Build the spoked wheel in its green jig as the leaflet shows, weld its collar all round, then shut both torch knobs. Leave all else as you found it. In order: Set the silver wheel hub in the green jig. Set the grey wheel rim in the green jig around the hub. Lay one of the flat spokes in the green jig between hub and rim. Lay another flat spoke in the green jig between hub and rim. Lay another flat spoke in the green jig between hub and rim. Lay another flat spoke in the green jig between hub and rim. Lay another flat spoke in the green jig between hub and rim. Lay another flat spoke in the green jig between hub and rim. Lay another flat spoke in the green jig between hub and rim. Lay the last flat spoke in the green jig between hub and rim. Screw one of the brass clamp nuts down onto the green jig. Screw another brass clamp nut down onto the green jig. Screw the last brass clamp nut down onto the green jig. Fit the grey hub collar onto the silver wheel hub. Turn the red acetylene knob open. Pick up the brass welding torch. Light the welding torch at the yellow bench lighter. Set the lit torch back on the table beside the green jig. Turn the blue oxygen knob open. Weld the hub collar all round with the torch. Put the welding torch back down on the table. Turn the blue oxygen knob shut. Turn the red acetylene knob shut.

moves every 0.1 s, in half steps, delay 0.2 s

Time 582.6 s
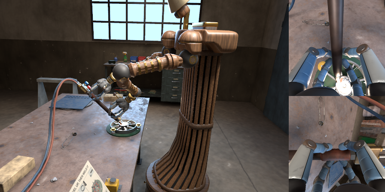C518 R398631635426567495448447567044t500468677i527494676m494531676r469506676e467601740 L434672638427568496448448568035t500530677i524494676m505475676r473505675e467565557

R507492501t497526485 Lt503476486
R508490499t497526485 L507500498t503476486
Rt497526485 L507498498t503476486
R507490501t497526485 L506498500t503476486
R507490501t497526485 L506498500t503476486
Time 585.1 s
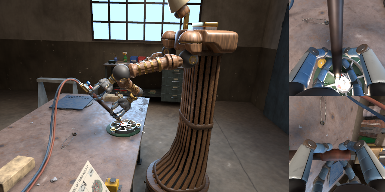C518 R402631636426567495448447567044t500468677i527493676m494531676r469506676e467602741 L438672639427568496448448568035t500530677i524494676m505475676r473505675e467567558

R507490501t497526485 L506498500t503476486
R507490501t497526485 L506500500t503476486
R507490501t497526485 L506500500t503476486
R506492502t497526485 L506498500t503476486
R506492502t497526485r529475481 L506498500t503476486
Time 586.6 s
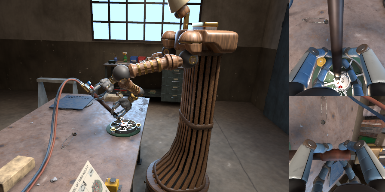C518 R403631637426567495448447567044t500468677i527494676m494531676r469506676e468603742 L439672640427568496448448568035t500530677i524494676m505475676r473505675e467567560

Rt497526485 L506498500t503476486
R507490501t497526485 L506498500t503476486
Rt497526485 Lt503476486
R506492502t497526485 L506500500t503476486
R506492502t497526485 Lt503476486
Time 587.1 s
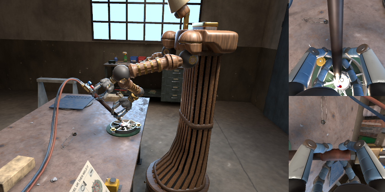C518 R404631638426567495448447567044t500468677i527493676m494531676r469506676e469603742 L440671641427568496448448568035t500530677i524494676m505475676r473505675e467568560

R506490502t497526485 L504498501t503476486
R506490502t497526485 Lt503476486
Rt497526485 L506498500t503476486
R506490502t497526485 Lt503476486
Rt497526485e496492502 Lt503476486
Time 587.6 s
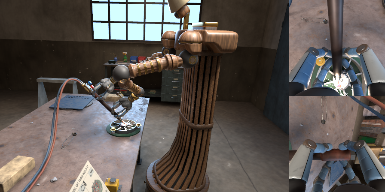C518 R404631638426567495448447567044t500468677i527494676m494531676r469506676e469603743 L440671642427568496448448568035t500530677i524494676m505475676r473505675e467568561

Rt497526485 L503500500t503476486
Rt497526485 Lt503476486
Rt497526485 L504498498t503476486
Rt497526485 Lt503476486
Rt497526485 Lt503476486
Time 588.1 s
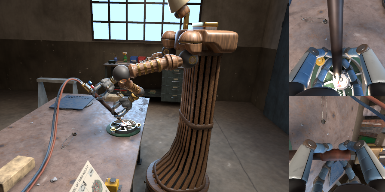C518 R404631639426567495448447567044t500468677i527493676m494531676r469506676e469603743 L440672642427568496448448568035t500530677i524494676m505475676r473505675e467568561

R506490500t497526485 Lt503476486
R506490502t497526485 L504500498t503476486
Rt497526485 L504500501t503476486
R506490502t497526484 L504498501t503476486
R506490502t497526485 Lt503476486
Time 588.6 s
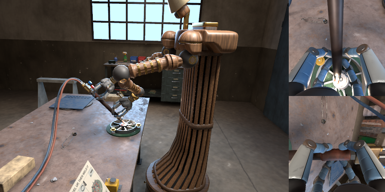C518 R404631639426567495448447567044t500468677i527494676m494531676r469506676e469603744 L440672642427568496448448568035t500530677i524494676m505475676r473505675e467568561

Rt497526485 L506498500t503476486
Rt497526485 Lt503476486
R506490502t497526485 L504500501t503476486
Rt497526485 Lt503476486
R506490502t497526485 Lt503476486
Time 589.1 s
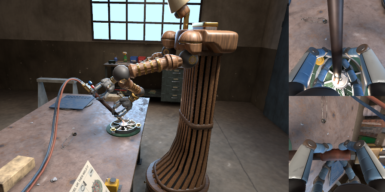C518 R404631639426567495448447567044t500468677i527493676m494531676r469506676e469603744 L441671643427568496448448568035t500530677i524494676m505475676r473505675e466568562

Rt497526485 L506498500t503476486
R506492502t497526484 L504498501t503476486
Rt497526485 Lt503476486
R504490501t497526485 L503500500t503476486
R506490502t497526485 Lt503476486
